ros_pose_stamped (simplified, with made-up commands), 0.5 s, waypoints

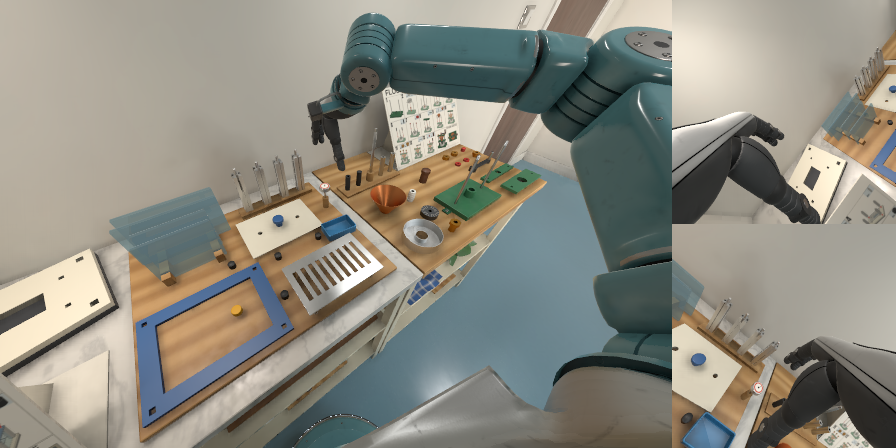R 601 -189 256, 7 -4 -100, 99 11 7, 96, tips 15 -12 123, 21 106 124, 4 106 125. L 408 403 486, 0 0 -100, -100 0 0, 96, tips 15 12 123, 21 -106 124, 4 -106 125. Base. Head -22 46. Camera 160 -30 504, 65 -26 -72, -37 -93 0
right_pose: {position: {x: 0.6006, y: -0.1886, z: 0.2565}, orientation: {x: 0.666, y: 0.745, z: 0.008, w: 0.042}}
right_gripper: {position: 0.0960}
right_thumb: {thumb_x: 0.0150, thumb_y: -0.0120, thumb_z: 0.1231}
right_index: {index_x: 0.0212, index_y: 0.1057, index_z: 0.1242}
right_middle: {middle_x: 0.0041, middle_y: 0.1063, middle_z: 0.1253}
left_pose: {position: {x: 0.4084, y: 0.4026, z: 0.4861}, orientation: {x: 0.707, y: -0.707, z: -0.001, w: 0.001}}
left_gripper: {position: 0.0960}
left_thumb: {thumb_x: 0.0151, thumb_y: 0.0120, thumb_z: 0.1231}
left_index: {index_x: 0.0212, index_y: -0.1056, index_z: 0.1242}
left_middle: {middle_x: 0.0041, middle_y: -0.1062, middle_z: 0.1253}
base: {forward: 0.0000, left: 0.0000, turn_left: 0.000}
head: {pan: -0.381, tilt: 0.798}

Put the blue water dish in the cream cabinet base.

right_pose: {position: {x: 0.5767, y: -0.2057, z: 0.2093}, orientation: {x: 0.661, y: 0.751, z: -0.001, w: 0.002}}
right_index: {index_x: 0.0212, index_y: 0.1056, index_z: 0.1243}
left_pose: {position: {x: 0.4078, y: 0.4029, z: 0.4858}, orientation: {x: 0.707, y: -0.707, z: -0.001, w: 0.001}}
base: {forward: -0.0001, left: 0.0000, turn_left: 0.000}
